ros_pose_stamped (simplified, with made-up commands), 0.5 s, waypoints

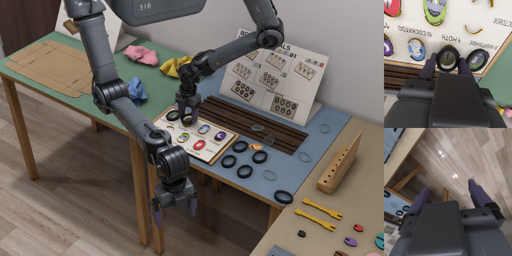R 536 -183 247, 0 0 -100, 0 -100 0, 94. L -91 150 44, 0 1 -100, -87 -50 0, 53. Base. Camera 1437 -554 1361, -70 33 -63, 43 90 0
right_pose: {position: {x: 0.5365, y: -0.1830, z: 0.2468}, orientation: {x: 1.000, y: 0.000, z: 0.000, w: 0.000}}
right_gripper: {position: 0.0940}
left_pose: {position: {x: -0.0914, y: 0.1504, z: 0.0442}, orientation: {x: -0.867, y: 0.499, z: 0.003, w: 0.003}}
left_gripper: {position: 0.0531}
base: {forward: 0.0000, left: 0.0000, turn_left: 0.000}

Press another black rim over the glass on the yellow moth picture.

left_pose: {position: {x: -0.0907, y: 0.1505, z: 0.0382}, orientation: {x: -0.866, y: 0.499, z: 0.003, w: 0.002}}
left_gripper: {position: 0.0421}
